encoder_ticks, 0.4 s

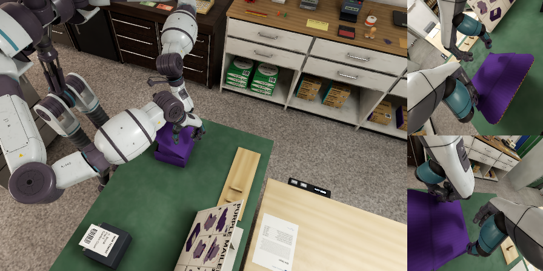R joints 72 41 -67 108 63 -76 12, 632 -76 993, -12 -19 -97, 64 73 -23, 59, tips 21 18 153, 30 98 155, 6 98 154. L joints 96 41 -101 120 58 -70 62, 550 48 978, -24 14 -96, -89 37 28, 0, tips 29 -54 100, 26 -59 154, 8 -54 93. Torso joints 548. Base. Camera 903 -651 1879, -19 56 -81, 94 35 3
2863,2513,1286,3280,2761,1186,2183,59,21,18,153,30,98,155,6,98,154,3138,2517,895,3414,2713,1251,2752,0,29,-54,100,26,-59,154,8,-54,93,548,0,0,2048

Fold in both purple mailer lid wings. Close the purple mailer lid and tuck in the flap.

2897,2421,1257,3181,2764,1047,2312,59,21,18,153,30,98,155,6,98,154,3142,2512,890,3416,2708,1248,2731,0,29,-55,100,26,-60,154,9,-54,93,548,0,0,2048
